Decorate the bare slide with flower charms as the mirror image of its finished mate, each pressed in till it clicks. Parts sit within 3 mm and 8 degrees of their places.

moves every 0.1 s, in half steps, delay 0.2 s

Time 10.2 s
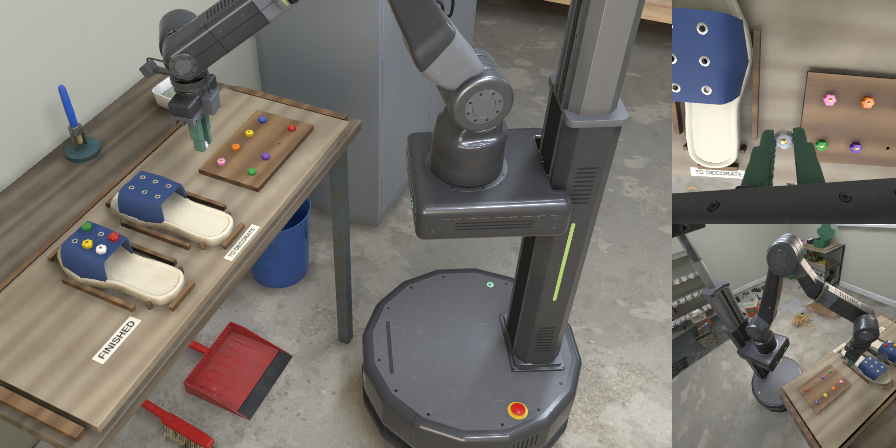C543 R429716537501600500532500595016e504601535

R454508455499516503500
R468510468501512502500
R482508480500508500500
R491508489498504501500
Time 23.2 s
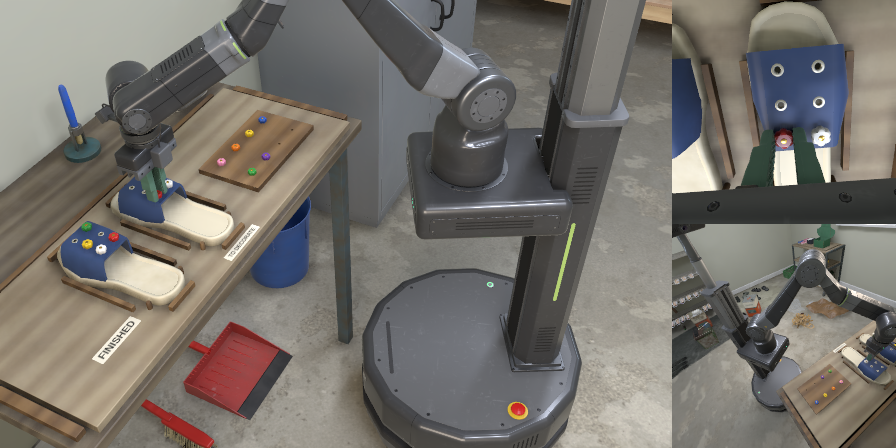C543 R411727515499600500546500589016e488616522

R503500501500500500509
hold
hold
hold
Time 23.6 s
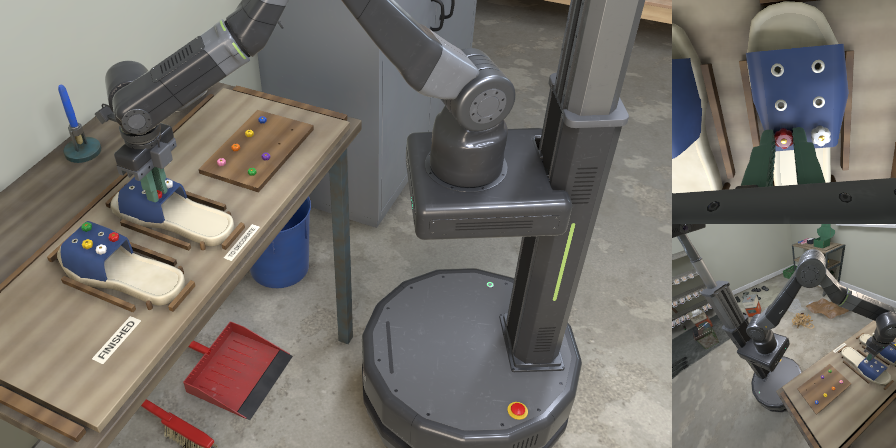C543 R411727515500600500546500589016e488616522

R503498501
hold
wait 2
R503486501
R505472504
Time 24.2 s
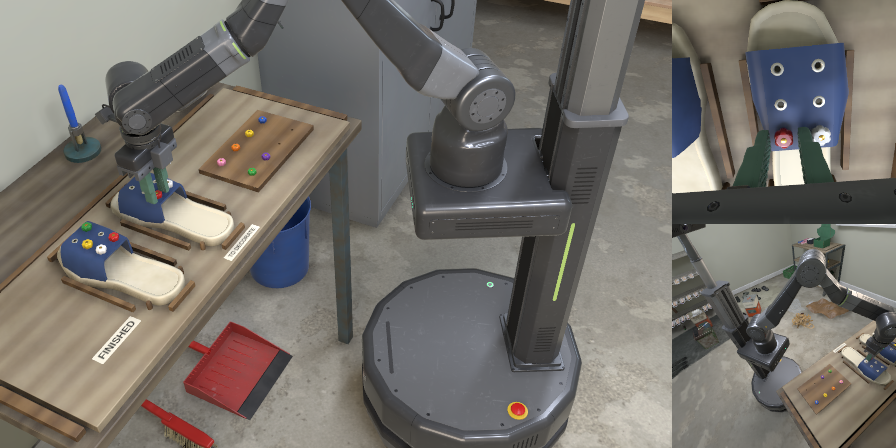C543 R411727515500600500546500589025e488616522

R512464521500504500500
R524464542500508500507
R535466563500514500500
R544472578500518500500
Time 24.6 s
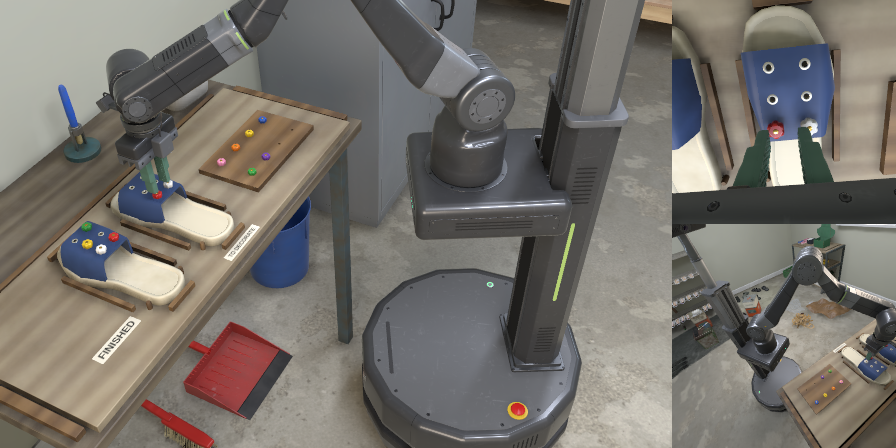C543 R413721518500600500548500588025e490613524

R549480587500518500500
R551486590500518500500
R552494592500518500500
R552500592502518499500
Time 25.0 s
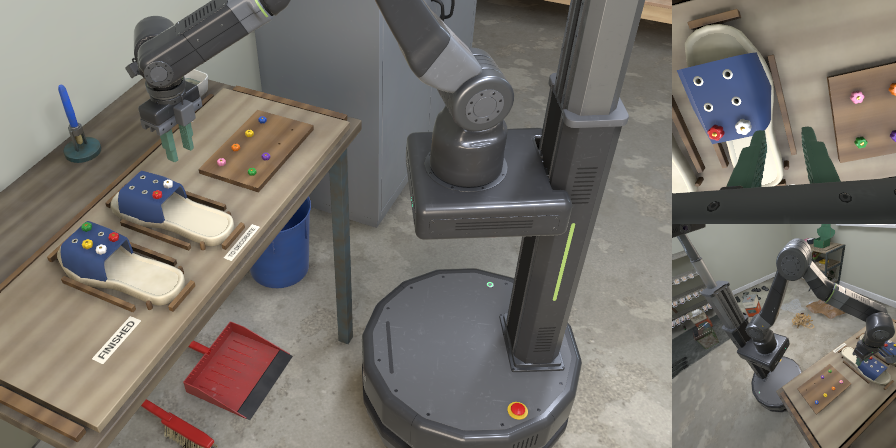C543 R423716536500600500559501581032e498605532

R553506589502518499500
R551510590500518500500
R550520589500518500500
R550530584502518499500
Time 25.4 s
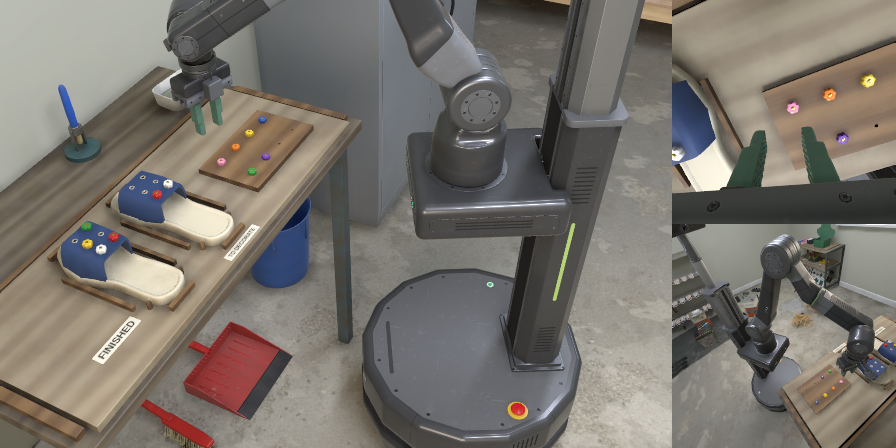C543 R434717556500600500569500572032e505600542

R545540576502518499500
R537546566500518500500
R527546547500516500500
R519540529502512499500
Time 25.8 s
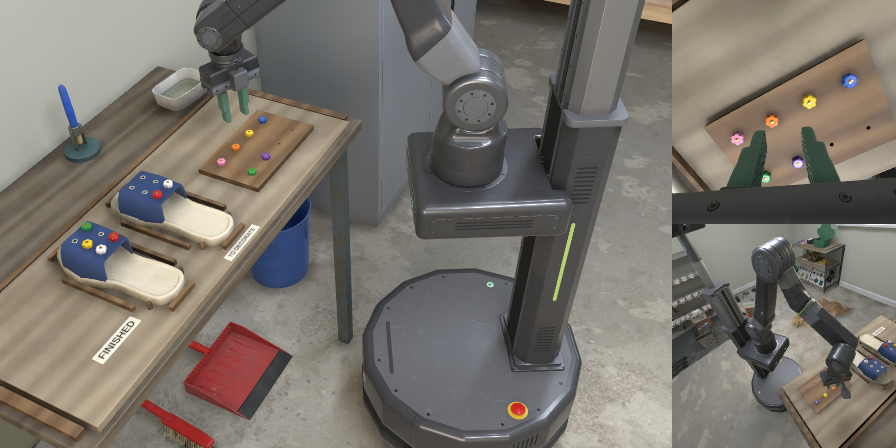C543 R444724574500600499579500562032e506600550

R512530514502508499500
R507518508501506502500
R504508502
hold
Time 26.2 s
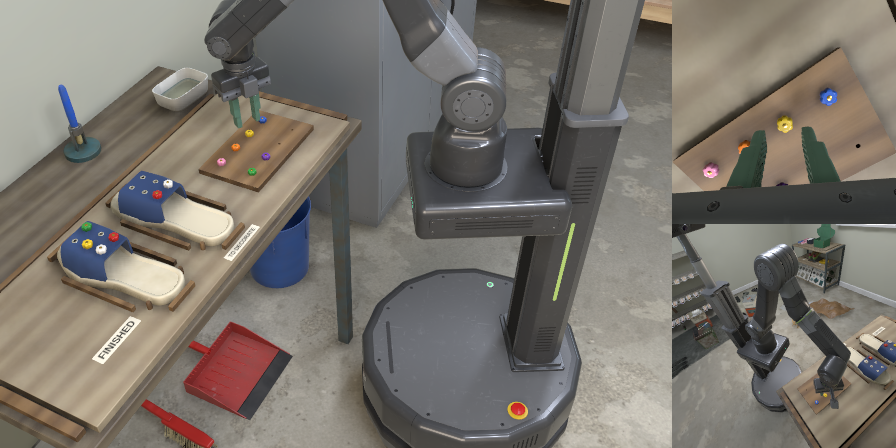C543 R447733580500600500584500555032e502603555

hold
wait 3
R501498497
hold
hold
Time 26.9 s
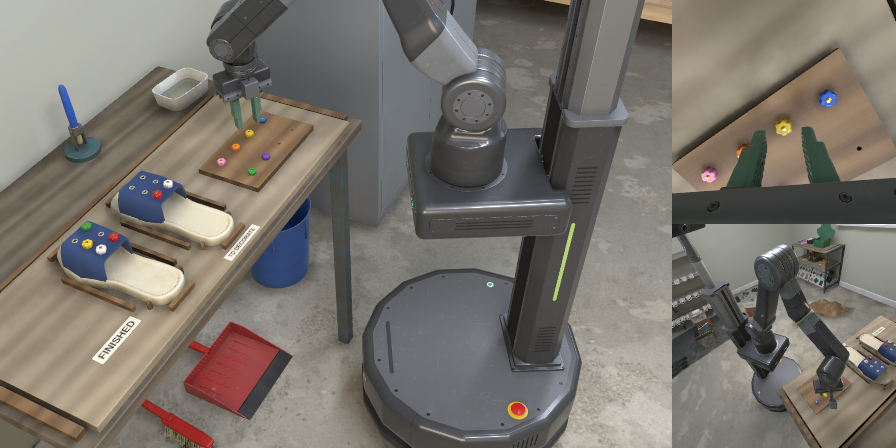C543 R448733580500600500584500554032e501603555

hold
R503510501
R503522501
R502526499
R502524499
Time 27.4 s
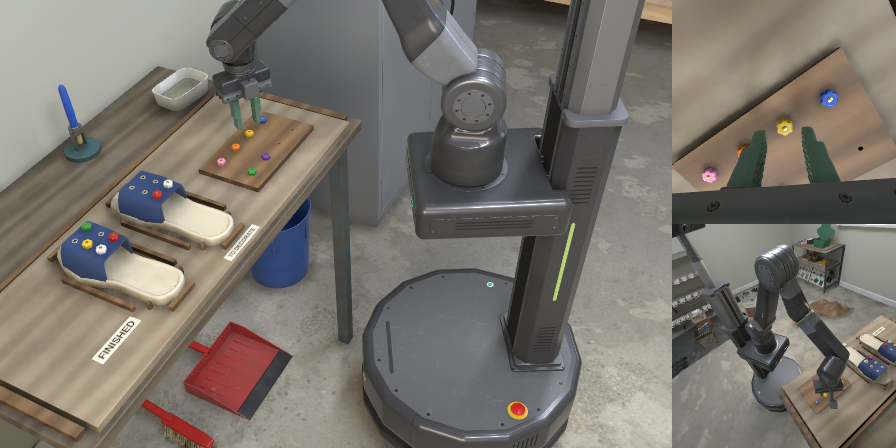C543 R448734580500600500584500554032e500604555

R502518499
R504508500
R503502501
R502500499
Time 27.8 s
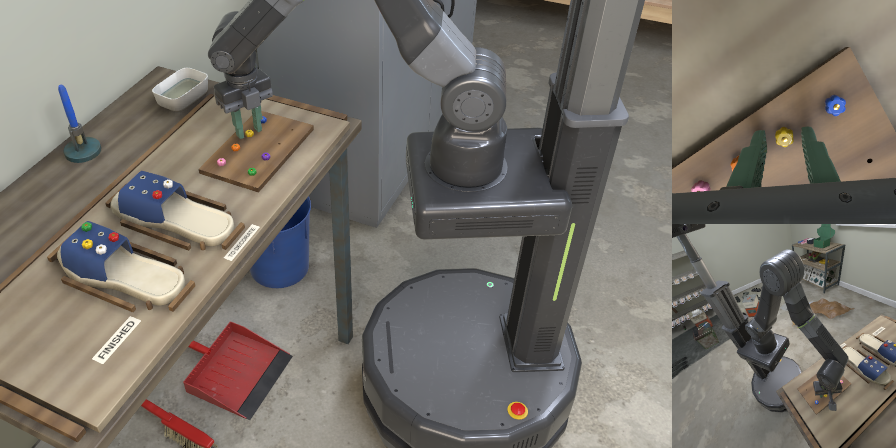C543 R447740580500600500584500554032e497606555

hold
R502498499500500500468
hold
hold
hold
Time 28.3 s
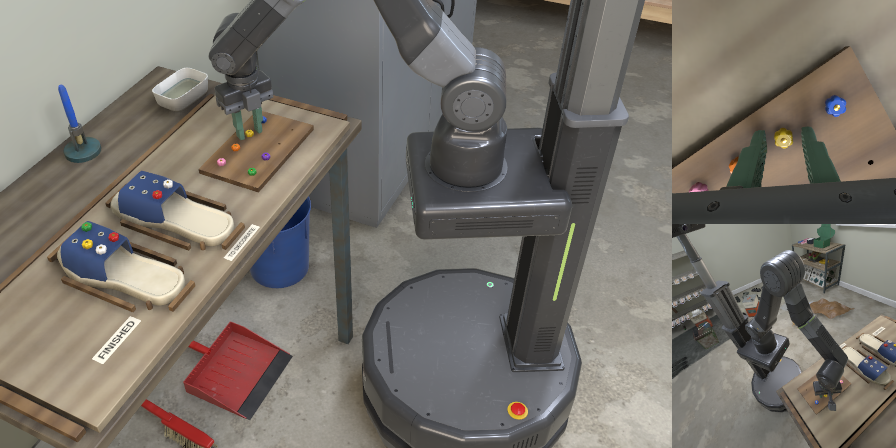C543 R448740580500600500584500554032e497606555

hold
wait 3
R502490499
R501478497
R496462493500496500500
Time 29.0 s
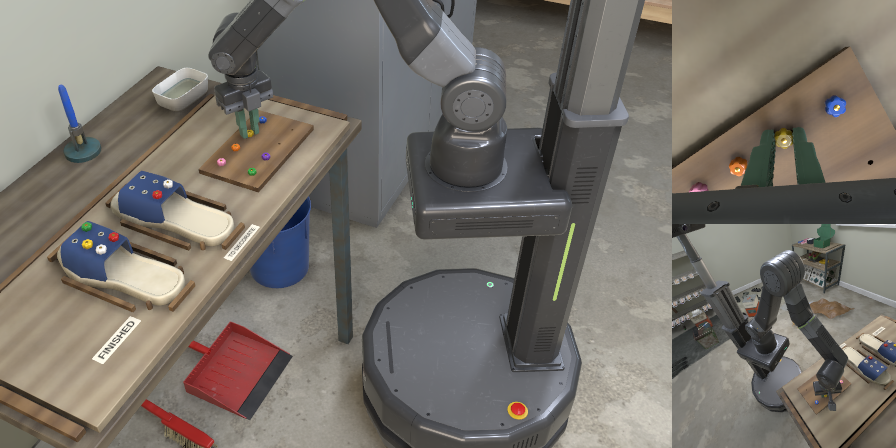C543 R448740580500600500584500554016e497606556

R490452483500492500500
R479444466500486500500
R466440452500482500500
R457446440499482498500
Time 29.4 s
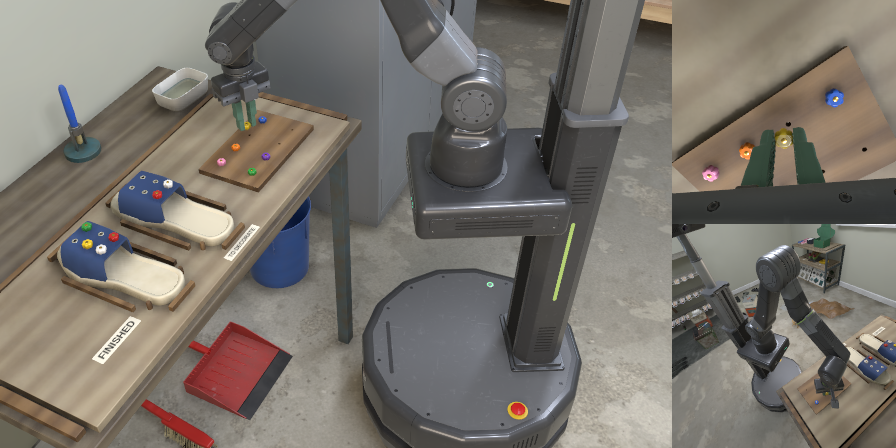C543 R446733578500600500583500556016e501603554

R452456431499482498500
R449468426500482500500
R448474424500482500500
R448480424500482500500
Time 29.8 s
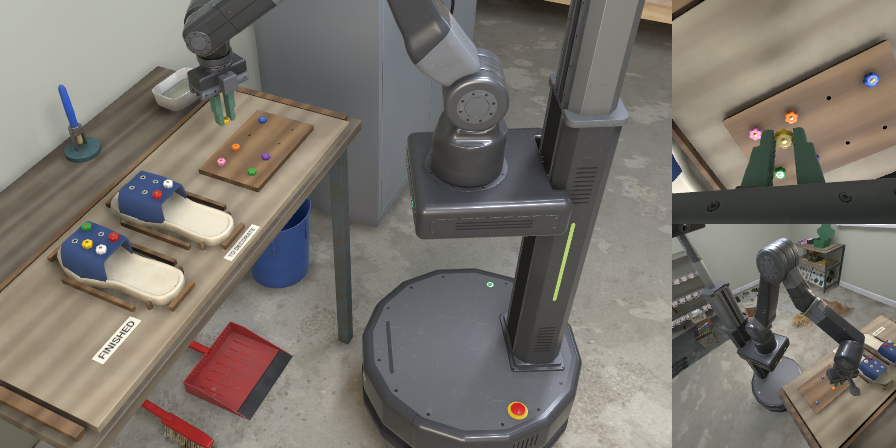C543 R437721565500600500574500567016e504601547

R445486423498482501500
R445492423498482501500
R445496423498482501500
R450502427499482503500
